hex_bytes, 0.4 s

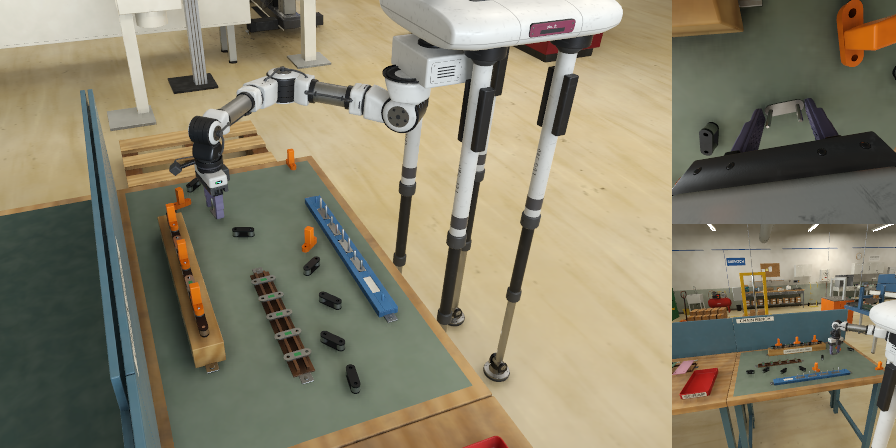R -314 858 1314, 0 100 0, -52 0 86, 57. Base. Camera 1738, 0 57 82, 100 -1 0

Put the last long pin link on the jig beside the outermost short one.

7FF804804800800800BB3800800800
